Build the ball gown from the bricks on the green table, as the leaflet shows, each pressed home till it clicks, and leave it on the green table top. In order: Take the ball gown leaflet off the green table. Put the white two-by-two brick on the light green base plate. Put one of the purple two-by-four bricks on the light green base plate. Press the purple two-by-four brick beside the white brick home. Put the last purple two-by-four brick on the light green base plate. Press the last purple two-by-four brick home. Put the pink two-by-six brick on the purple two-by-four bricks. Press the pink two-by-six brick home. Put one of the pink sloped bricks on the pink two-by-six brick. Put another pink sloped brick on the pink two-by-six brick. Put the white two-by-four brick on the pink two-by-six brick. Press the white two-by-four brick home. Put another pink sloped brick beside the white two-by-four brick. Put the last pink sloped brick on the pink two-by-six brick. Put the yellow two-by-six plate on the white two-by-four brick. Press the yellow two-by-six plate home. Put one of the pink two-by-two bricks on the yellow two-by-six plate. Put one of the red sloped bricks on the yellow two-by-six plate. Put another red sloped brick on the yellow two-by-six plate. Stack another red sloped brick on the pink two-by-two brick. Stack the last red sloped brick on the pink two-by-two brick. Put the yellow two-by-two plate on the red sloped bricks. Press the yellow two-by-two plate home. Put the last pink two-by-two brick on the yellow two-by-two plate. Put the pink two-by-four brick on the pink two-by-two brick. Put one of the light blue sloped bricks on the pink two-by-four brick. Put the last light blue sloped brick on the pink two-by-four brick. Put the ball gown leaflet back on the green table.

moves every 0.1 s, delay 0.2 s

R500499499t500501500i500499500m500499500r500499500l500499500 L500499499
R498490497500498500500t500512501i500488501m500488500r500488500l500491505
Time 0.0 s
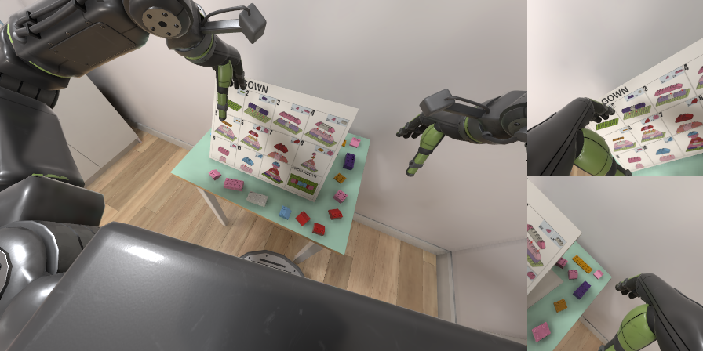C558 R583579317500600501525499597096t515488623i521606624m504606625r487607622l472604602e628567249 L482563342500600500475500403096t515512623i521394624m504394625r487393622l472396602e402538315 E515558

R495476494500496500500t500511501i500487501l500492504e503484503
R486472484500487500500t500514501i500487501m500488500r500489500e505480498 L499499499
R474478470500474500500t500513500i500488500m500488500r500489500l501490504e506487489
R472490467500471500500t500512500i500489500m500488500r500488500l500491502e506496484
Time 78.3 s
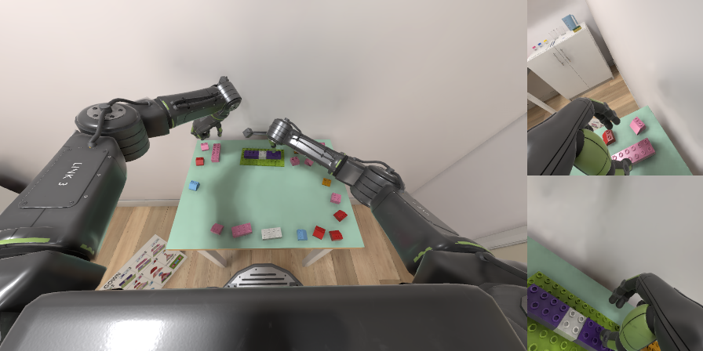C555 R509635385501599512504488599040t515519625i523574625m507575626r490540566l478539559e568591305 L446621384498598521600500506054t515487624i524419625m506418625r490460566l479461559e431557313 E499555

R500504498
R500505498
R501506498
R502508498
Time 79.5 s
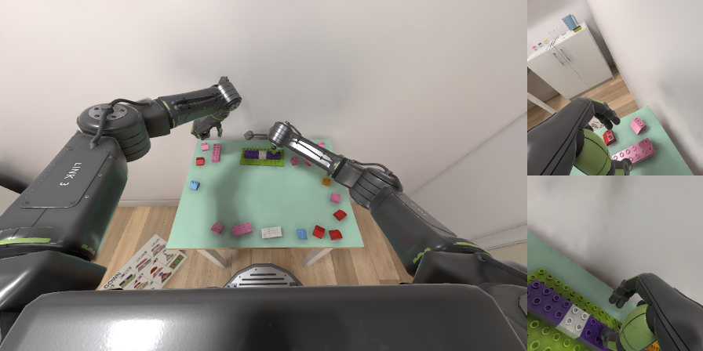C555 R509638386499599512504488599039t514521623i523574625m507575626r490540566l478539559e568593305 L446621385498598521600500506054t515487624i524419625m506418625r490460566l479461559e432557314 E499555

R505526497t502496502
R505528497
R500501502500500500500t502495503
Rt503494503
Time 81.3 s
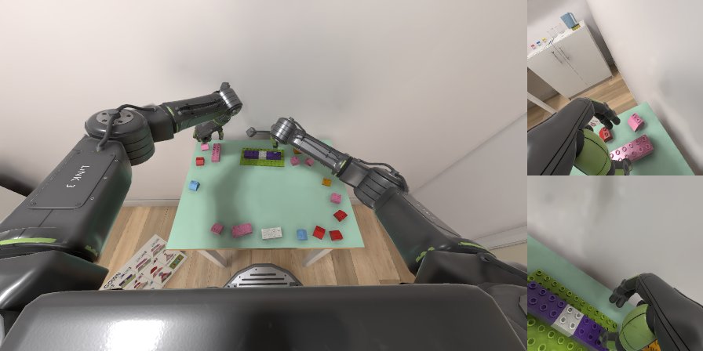C555 R515629381499600510500490600046t516516624i523577625m507578626r490540566l478539559e576591303 L446632384499598521600500506054t515487624i524419625m506418625r490460566l479461559e435563312 E499555

R549488465495491500500e553491476
R550493464495491500500e551490471 L500499499
R546496467495492499500e546488470
R537502474496494499500
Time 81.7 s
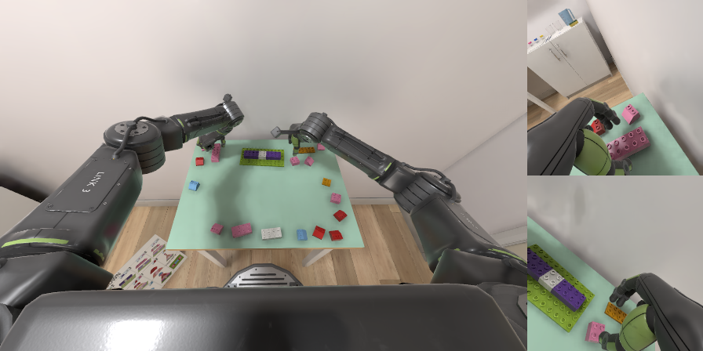C555 R533624368499600505489495599046t515516624i523577625m507578626r490540566l478539559e600587293 L446636384498598521600500506054t515487624i524419625m506418625r490460566l479461559e436566313 E499555

R524506482497495499500
R511504490
R503500497
hold
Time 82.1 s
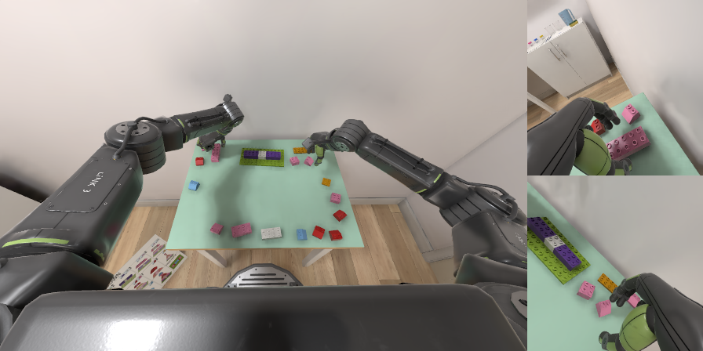C555 R548626358500600500480500598046t515516624i523577625m507578626r490540566l478539559e610584284 L446636384498598521600500506054t515487624i524419625m506418625r490460566l479461559e436566313 E499555

hold
L497508496500501499500
L496516494
L496519495
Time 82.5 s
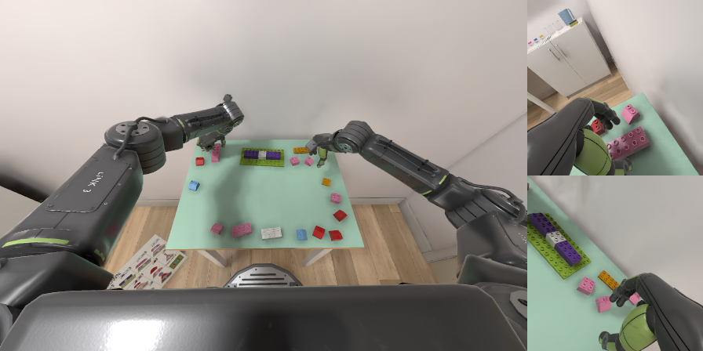C555 R548626358501600500480500598046t515516624i523577625m507578626r490540566l478539559e611584284 L446637384499598521600500506054t515487624i524419625m506418625r490460566l479461559e435567312 E499555

L498517498
R499499499 L499510499
hold
L500499498500500500500
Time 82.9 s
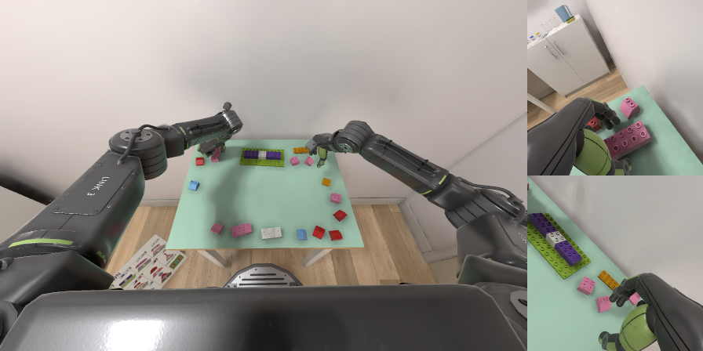C555 R548626358501600500480500598046t515516624i523577625m507578626r490540566l478539559e611584284 L445645383499598521600500505054t515487624i524419625m506418625r490460566l479461559e436571311 E499555

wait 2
L499499499
Lt500494500i500505500m500505500
hold
Li500505500m500505500
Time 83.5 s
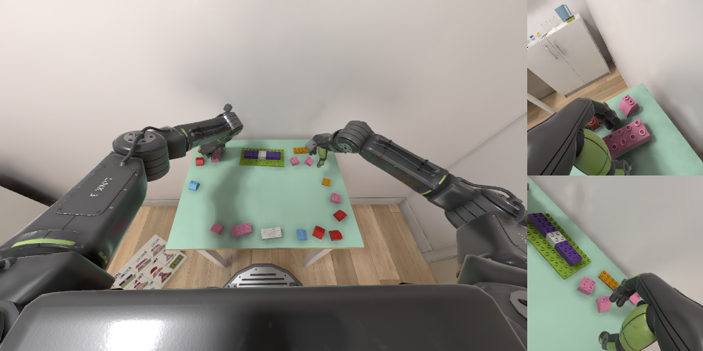C555 R548626358501600500480500598046t515516624i523577625m507578626r490540566l478539559e611584284 L445645383499598521600500505052t515487624i524420625m506419625r490460566l479461559e436571311 E499555

Lt500496500i500505500m500505500
Lt500497500i500505500m500505500
Lt500497500i500505500m500505500
Lt500497500i500505500m500505500
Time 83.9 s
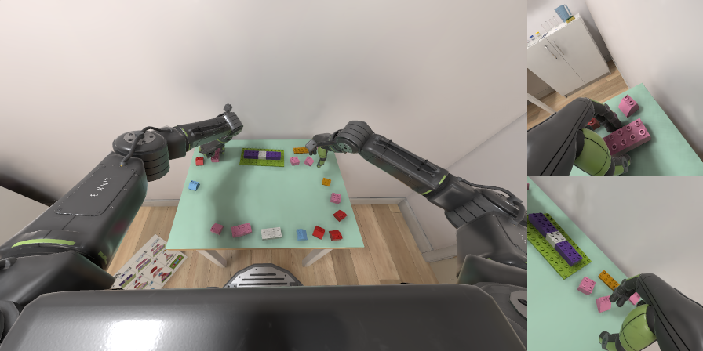C555 R548626358501600500480500598046t515516624i523577625m507578626r490540566l478539559e611584284 L445645383499598521600500505039t515480624i524427625m506426625r490460566l479461559e436571311 E499555

Lt500496500i500505500m501505500
Li500505500m501505500
Lt499496500i500505500m500505500
Lt499501500i500501500m500505500
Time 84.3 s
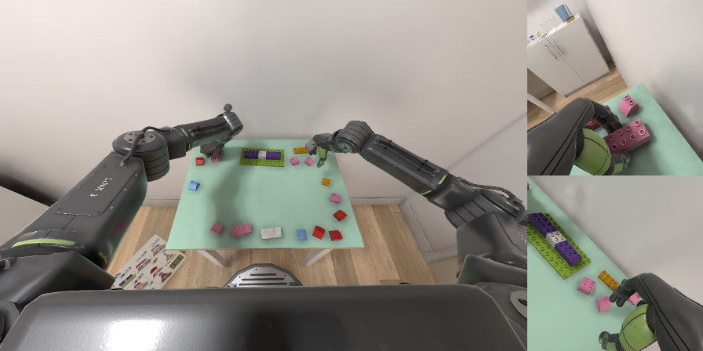C555 R548626358501600500480500598046t515516624i523577625m507578626r490540566l478539559e611584284 L445645383499598521600500505030t516477624i524432626m507432625r490460566l479461559e436571311 E499555

Lt500491499i499504499m500503499l500500499
Lt502481495i499508497m500507496r500500497l500500497
Lt503472491i498512496m499510495l501500497
Lt503475492r500500497
Lt502475492i498514496m499513495r500500497l501499498
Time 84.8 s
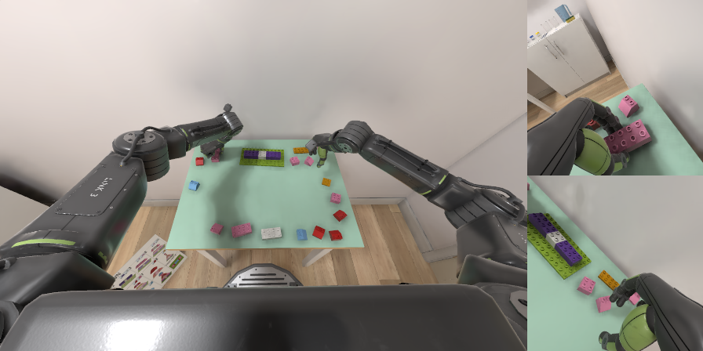C555 R548626358501600500480500598046t515516624i523577625m507578626r490540566l478539559e611584284 L445645383499598521600500505027t515476624i524434625m507434625r490460564l478461558e436571312 E499555

Ll501499498
Lr500500497l500500498
Lr500500497l500500498
hold
Lr500499497l500499498
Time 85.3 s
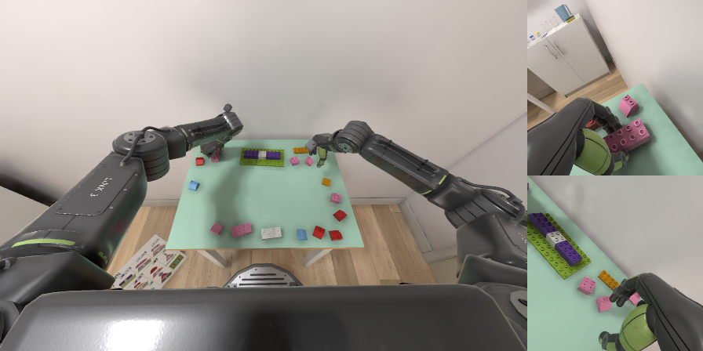C555 R548626358501600500480500598046t515516624i523577625m507578626r490540566l478539559e611584284 L445645383499598521600500505026t515475624i523434625m506434625r491460560l479460554e436571311 E499555

hold
hold
Lr499499499l500499499
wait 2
L504485499500505500500m499512496r500498499e494488502
L511472498500511500500
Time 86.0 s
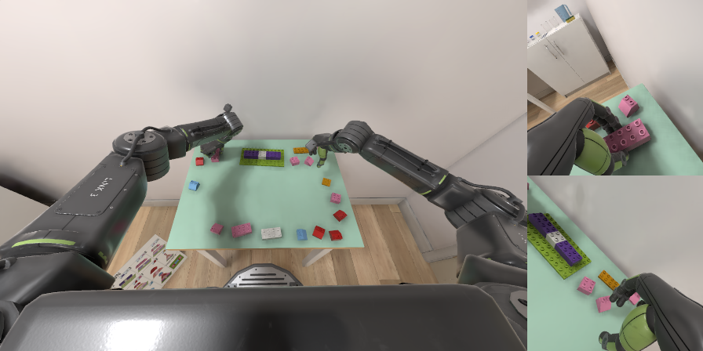C555 R548626358501600500480500598046t515516624i523577625m507578626r490540566l478539559e611584284 L445645383499598521600500505026t515475624i523434625m506434625r490458556l478459551e436571311 E499555

L522471497500522500500
L533479496500533499500
L537488496500538499500e486486500
L539494496500539499500
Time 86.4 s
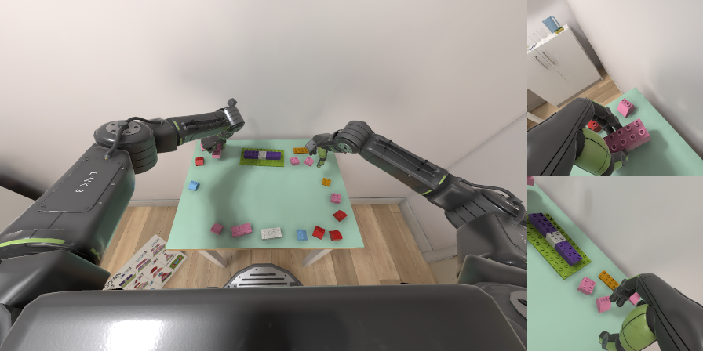C555 R548626358501600500480500598046t515516624i523577625m507578626r490540566l478539559e611584284 L453636382504598520598500480026t515475624i523434625m506434625r490457556l478459551e428563312 E499555

L539496496500538499500
L539496496500538499500
L538497496500538499500e499495501
L539497497500538499500e500495500
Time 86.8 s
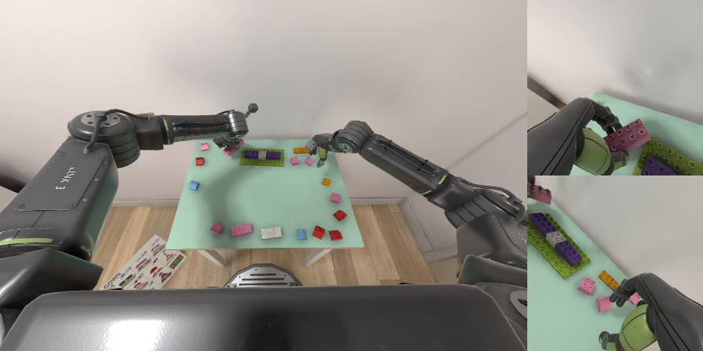C555 R548626358501600500480500598046t515516624i523577625m507578626r490540566l478539559e611584284 L471633381515598513570498429026t515475624i523434625m506434625r490457556l478459551e424559311 E499555

L540498497500538499500e504498501
L537501497500536499500e509501503
L530504498500529499500
L521506498500520499500
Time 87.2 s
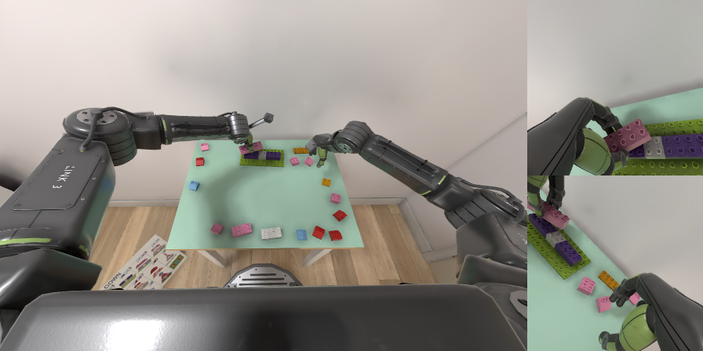C555 R548626358501600500480500598046t515516624i523577625m507578626r490540566l478539559e611584284 L489633379520598501520497402026t515475624i523434625m506434625r490457556l478459551e426558312 E499555

L511505499500510499500
hold
L499499499
hold
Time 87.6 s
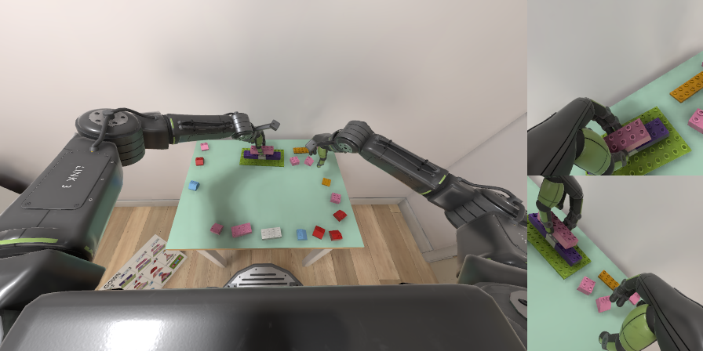C555 R548626358501600500480500598046t515516624i523577625m507578626r490540566l478539559e610584284 L497636379520598496494497400026t515475624i523434625m506434625r490457556l478459551e429559312 E499555

hold
hold
L499500499501501500500
L499503498t501475492m500512495
L499504498501501501500
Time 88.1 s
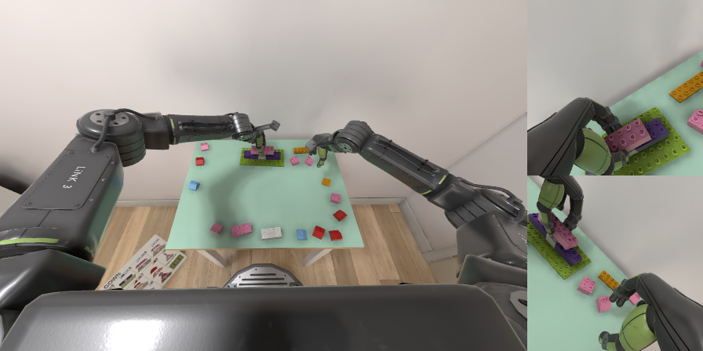C555 R548626358501600500480500598046t515516624i523577625m507578626r490540566l478539559e611584284 L497636379520598496494497400026t515475624i523434625m506434625r490457556l478459551e429560312 E499555

L499503499501500501500
L499502500
L498502500
L498502500
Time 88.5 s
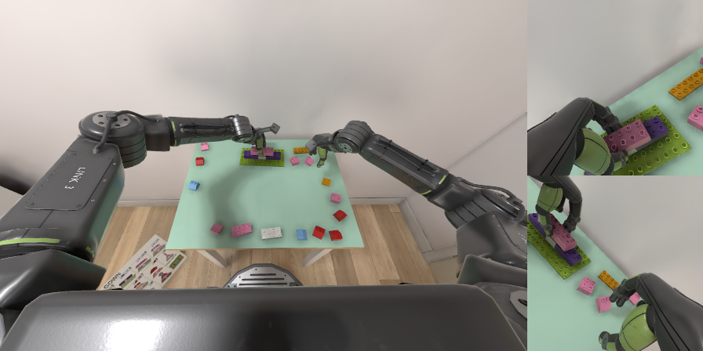C555 R548626358501600500480500598046t515516624i523577625m507578626r490540566l478539559e611584284 L497638379519598497493498400026t514475624i523434625m506434625r490457556l478459551e429561312 E499555

L498502500
L499503500
L499505500
L499499499
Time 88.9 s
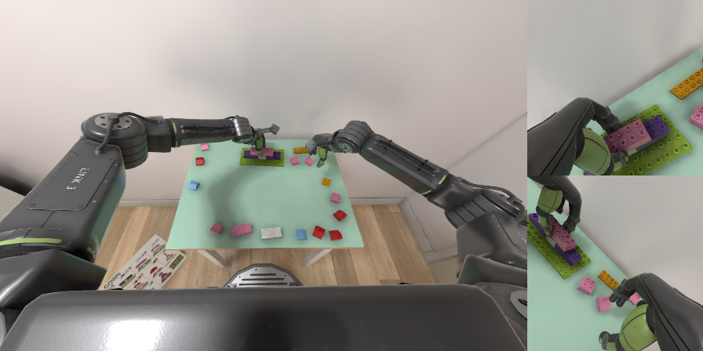C555 R548626358501600500480500598046t515516624i523577625m507578626r490540566l478539559e611584284 L497638380520598497493499400026t514475624i523435625m506434625r490457556l478459551e429561313 E499555

hold
hold
hold
hold
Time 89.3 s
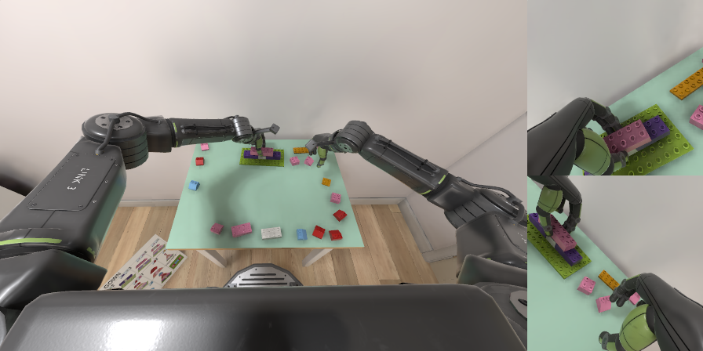C555 R548626358501600500480500598046t515516624i523577625m507578626r490540566l478539559e610584284 L497638380519598497493498400026t514476624i523435625m506434625r490457556l478459551e429561312 E499555

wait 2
L498499499
hold
L499499499
hold
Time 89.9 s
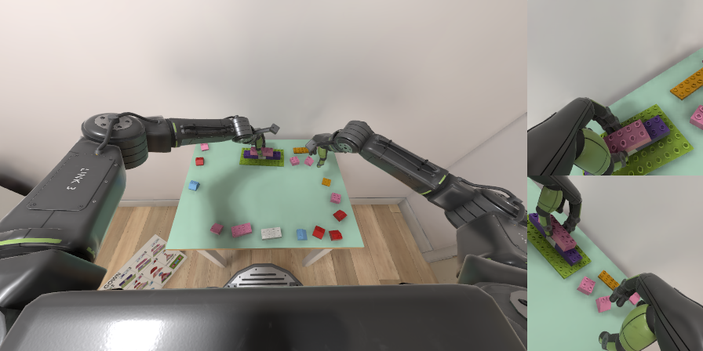C555 R548626358501600500480500598046t515516624i523577625m507578626r490540566l478539559e611584284 L496638380519598497493498400026t514476624i523435625m506434625r490457556l478459551e429561312 E499555

hold
L500499499500499500500
L501498499498498501500t503474492i499512497
L501498500498497501500
L500499501
L499501500
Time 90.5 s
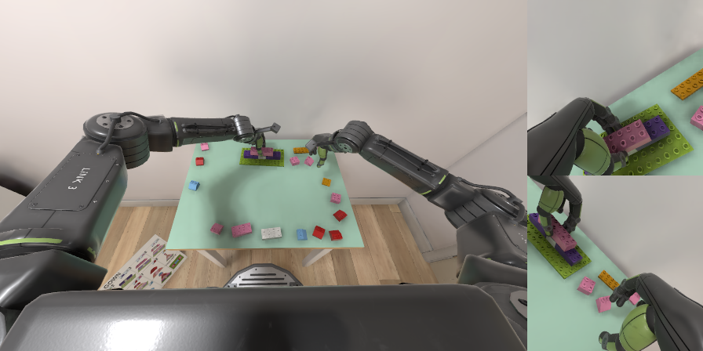C555 R548626358501600500480500598046t515516624i523577625m507578626r490540566l478539559e611584284 L497638380519598496496497400026t514475624i524435625m506434625r490457556l478459551e430561313 E499555

L498500499
L498499498
L499500497
hold
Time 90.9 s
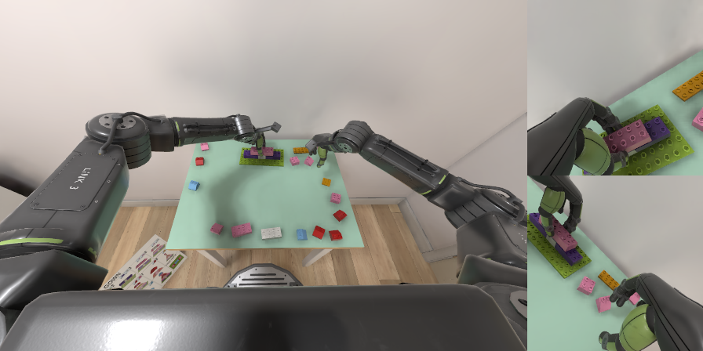C555 R548626358501600500480500598046t515516624i523577625m507578626r490540566l478539559e611584284 L497638380519598496497497400026t514475624i524435626m506434625r490457556l478459551e430561313 E499555

L500500497
L501500498
L501500499
L501500500t504474492
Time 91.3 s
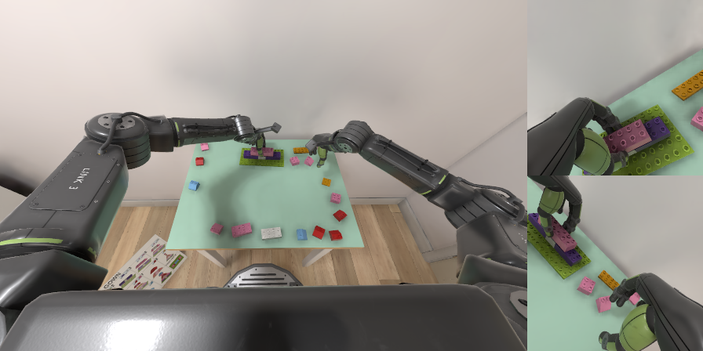C555 R548626358501600500480500598046t515516624i523577625m507578626r490540566l478539559e611584284 L497638379519598496497497400026t514476624i524435626m506434625r490457556l478459551e430561313 E499555

L500500501
hold
L498500500
L498501500
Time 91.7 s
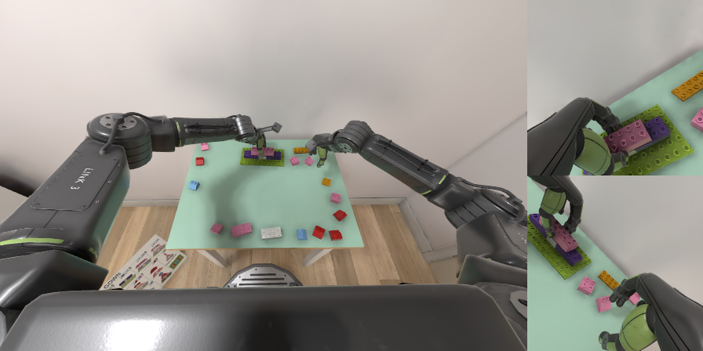C555 R548626358501600500480500598046t515516624i523577625m507578626r490540566l478539559e610584284 L497638380519598496497497400026t515476624i524435626m506434625r490457556l478459551e431562313 E499555

L498502499
L498504498
L498505498
L499499499
hold
L499499499
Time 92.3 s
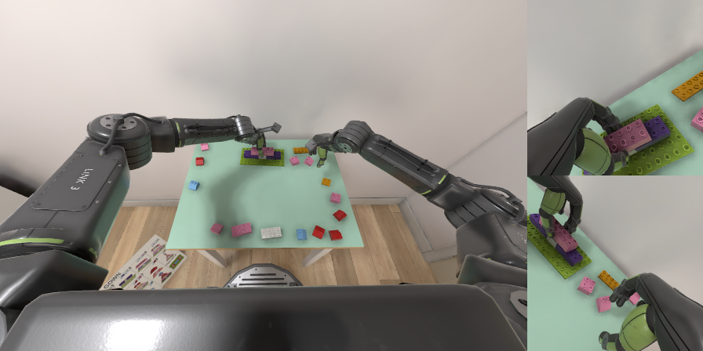C555 R548626359501600500480500598046t515516624i523577625m507578626r490540566l478539559e610584285 L497639380519598496496497400026t515476624i524435626m506434625r490457556l478459551e431562313 E499555

hold
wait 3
L499499498
hold
hold
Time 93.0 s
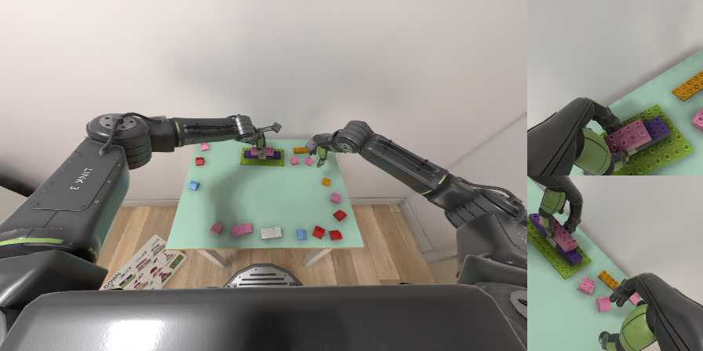C555 R548626358501600500480500598046t515516624i523577625m507578626r490540566l478539559e610584284 L497638380519598496497497400026t515476624i524435626m506434625r490457556l478459551e430562313 E499555

L499499499
hold
Lt502480494i498510497m500508497
Lt501493499i499503499m500503499
Lt500501500i500499500m500499500
Lt500503500i500497500m500497500
Lt500505500i500495500m500495500
Lt500506500i500491500m500492500r500502504l500501502
Lt500503500i500493500m500494500r500501503l500502505
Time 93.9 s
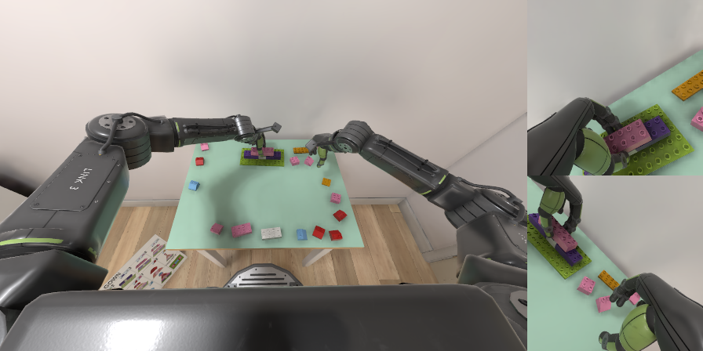C555 R548626358501600500480500598046t515516624i523577625m507578626r490540566l478539559e611584284 L497638380519598496497497400031t515478624i524432626m506432625r490457556l478459551e430562313 E499555

Li500497500m500497500r500502507l500501504
Lt500499500r500500504
Lr500501503l501500502
Lt500499500r500500502
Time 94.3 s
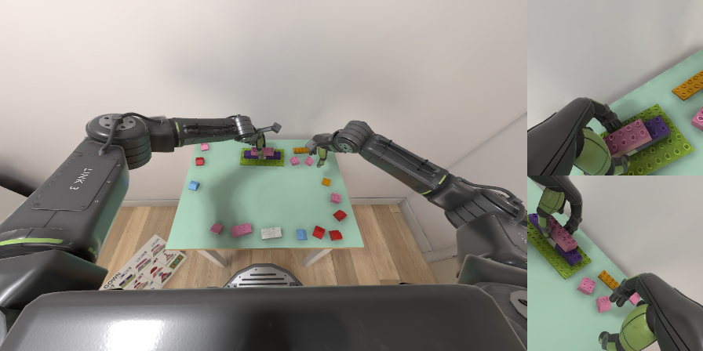C555 R548626358501600500480500598046t515516624i523577625m507578626r490540566l478539559e611584284 L497638380518598496497497400042t515482624i524425626m507425625r490459561l478460555e430562313 E499555

L499498499r500500502l500500502
L499496499r500500502l500500502
L499488499r500500502
L499481500501500501500
L500482504504500505500r500501501l500500501
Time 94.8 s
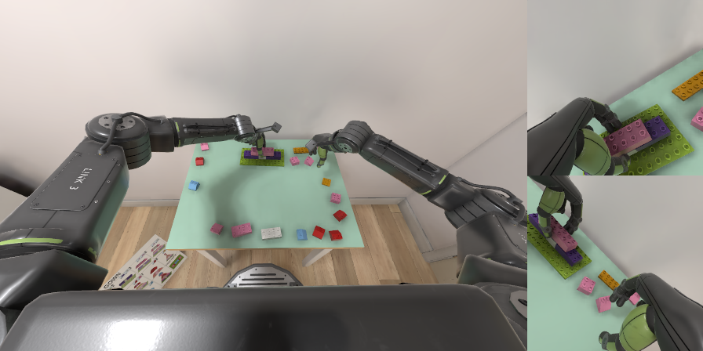C555 R548626358501600500480500598046t515516624i523577625m507578626r490540566l478539559e611584284 L497637380518598496497496400041t515481624i524426626m507425625r490459565l478460558e430561313 E499555

L502488508508500509500
L503496511510500511500
L503500511510499511500l501501501
L502501506507499508500
